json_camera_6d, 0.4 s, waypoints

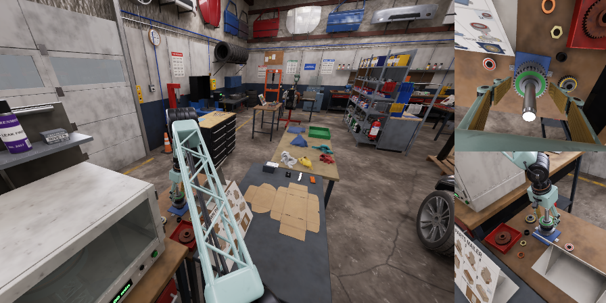R -372 323 1299, -18 85 49, -39 39 -83, 109. Camera 989, 0 -90 -43
{"arm": {"position": [-0.372, 0.323, 1.299], "rotation": [0.901, 0.346, -0.262, -0.393, 0.393, -0.831], "gripper": 0.109}}

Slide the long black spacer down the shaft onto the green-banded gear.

{"arm": {"position": [-0.372, 0.245, 1.261], "rotation": [0.902, 0.344, -0.263, -0.393, 0.397, -0.829], "gripper": 0.109}}
